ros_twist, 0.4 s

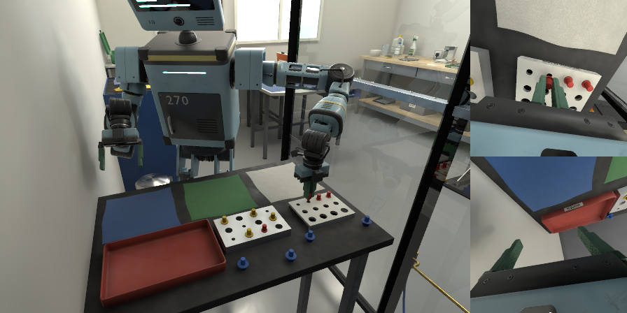R 432 -141 198, 63 22 -75, -33 94 -1, 110. L 307 492 57, -1 1 -100, -50 87 1, 12. Base. Camera 1164 374 629, -88 -15 -45, -17 99 -2

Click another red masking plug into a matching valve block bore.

right_twist: {linear: {x: 0.000, y: 0.000, z: 0.000}, angular: {x: 0.00, y: 0.00, z: 0.00}}
right_gripper: {position: 0.110}
left_twist: {linear: {x: 0.061, y: -0.062, z: 0.066}, angular: {x: 0.00, y: 0.00, z: 0.00}}
left_gripper: {position: 0.008}
cmd_vel: {linear: {x: 0.000, y: 0.000}, angular: {z: 0.000}}
